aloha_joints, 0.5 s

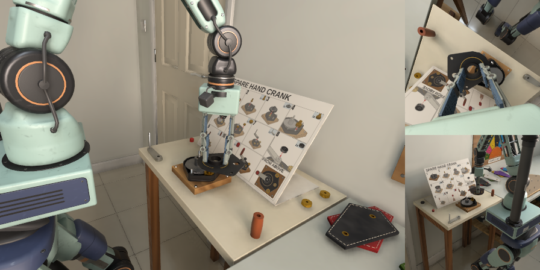R joints -19 19 -28 127 13 37 -69, 402 -43 120, 1 -1 -100, -78 63 -1, 41. Torso joints 351. Base. Camera 88 -520 416, 45 80 -39, 88 -47 5
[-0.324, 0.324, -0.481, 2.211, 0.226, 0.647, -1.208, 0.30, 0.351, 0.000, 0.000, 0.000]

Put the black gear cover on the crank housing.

[-0.703, 0.323, -0.654, 2.192, 0.298, 0.704, -0.200, 0.23, 0.351, 0.000, 0.000, 0.000]
